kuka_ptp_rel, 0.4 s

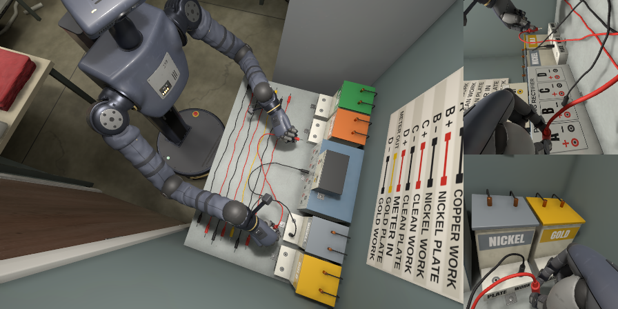R joints 40 17 -9 87 13 -79 43, 697 -266 126, 25 30 -92, 87 -49 7, 0, tips 15 38 124, 18 59 125, 7 45 63, -10 43 56, -22 41 51. L joints 31 25 -38 112 14 -52 -32, 618 82 131, 80 18 -58, -34 92 -18, 0, tips 14 -36 124, 19 -57 126, 7 -45 63, -10 -43 56, -22 -42 51. Torso joints 664. Base. Camera 573 -275 975, -17 20 -97, 88 48 -5

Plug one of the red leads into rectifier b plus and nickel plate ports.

R: PTP_REL {A1 0.78, A2 -4.41, A3 3.18, A4 -9.86, A5 0.94, A6 10.51, A7 4.20}
R: SET_thumb({thumb_x 1.0, thumb_y 5.4, thumb_z -3.2})
R: SET_index({index_x 1.0, index_y -5.3, index_z -4.0})
L: PTP_REL {A1 7.04, A2 -2.65, A3 -6.24, A4 -14.52, A5 10.00, A6 12.79, A7 -8.16}
L: SET_thumb({thumb_x 0.9, thumb_y -2.6, thumb_z -2.3})
L: SET_index({index_x 0.2, index_y 3.0, index_z -1.9})
